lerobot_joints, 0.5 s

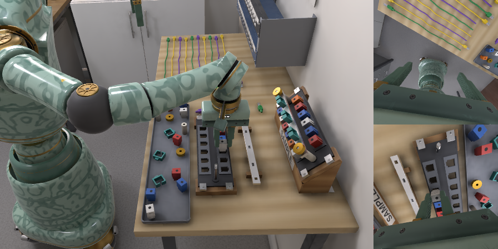R joints 104 59 -91 73 124 -107 -26, 582 -449 61, 0 0 -100, -96 27 0, 22. L joints 136 21 -99 101 -94 106 -136, 457 48 227, 0 0 -100, 0 -100 0, 110. Torso joints 205. Camera 360 -968 625, 18 72 -67, 96 -27 -4
{"right_j1.pos": 103.8, "right_j2.pos": 58.8, "right_j3.pos": -91.1, "right_j4.pos": 73.5, "right_j5.pos": 124.3, "right_j6.pos": -107.0, "right_j7.pos": -25.5, "right_grip.pos": 20, "left_j1.pos": 136.1, "left_j2.pos": 20.6, "left_j3.pos": -99.0, "left_j4.pos": 101.4, "left_j5.pos": -94.0, "left_j6.pos": 105.6, "left_j7.pos": -135.7, "left_grip.pos": 100, "t1.pos": 204.9}

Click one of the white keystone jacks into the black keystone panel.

{"right_j1.pos": 103.2, "right_j2.pos": 58.7, "right_j3.pos": -91.2, "right_j4.pos": 73.6, "right_j5.pos": 123.4, "right_j6.pos": -106.4, "right_j7.pos": -25.6, "right_grip.pos": 0, "left_j1.pos": 136.1, "left_j2.pos": 20.6, "left_j3.pos": -99.0, "left_j4.pos": 101.4, "left_j5.pos": -94.0, "left_j6.pos": 105.6, "left_j7.pos": -135.7, "left_grip.pos": 100, "t1.pos": 204.9}
